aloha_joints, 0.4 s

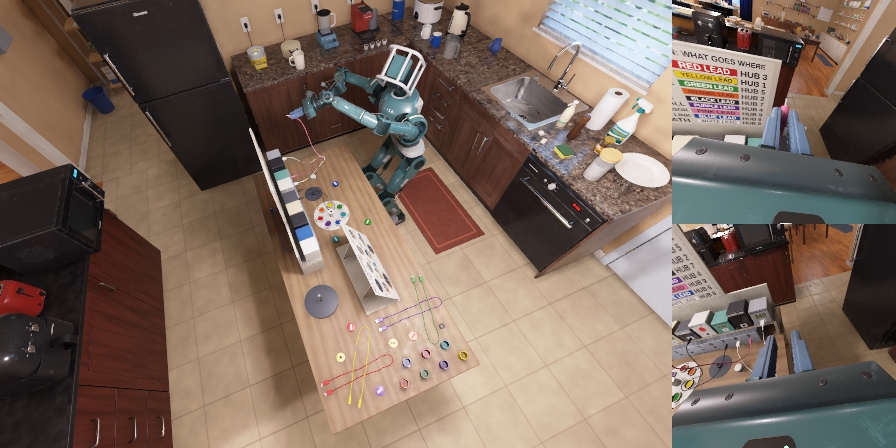R joints 90 60 -69 131 44 -81 68, 514 -220 348, 91 0 -42, 1 -100 0, 21. L joints 126 16 -101 65 69 -50 54, 693 59 544, 95 -16 -28, -16 -99 1, 11. Torso joints 383. Base. Camera 853 1380 1508, -12 -52 -84, -94 34 -8
[2.206, 0.288, -1.754, 1.133, 1.196, -0.880, 0.945, 0.10, 1.578, 1.051, -1.200, 2.278, 0.761, -1.419, 1.179, 0.19, 0.383, 0.000, 0.000, 0.000]

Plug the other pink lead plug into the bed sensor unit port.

[2.204, 0.297, -1.753, 1.144, 1.190, -0.869, 0.950, 0.00, 1.578, 1.050, -1.200, 2.277, 0.761, -1.420, 1.179, 0.19, 0.383, -0.013, 0.013, -0.170]
